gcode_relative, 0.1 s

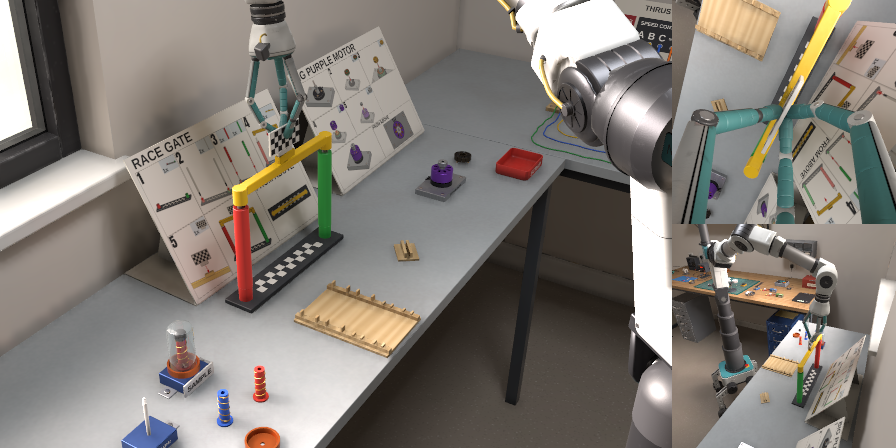R 279 -797 303, -7 12 -99, 57 -81 -14, 2, tips 0 -8 199, 7 4 198, -5 5 198. Base. Camera 631 589 957, -27 -82 -51, -95 31 1

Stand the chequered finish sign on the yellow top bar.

G91 G1 X-0.6 Y0.1 Z-1.9 A0.0 B0.0 C0.0 S0.0
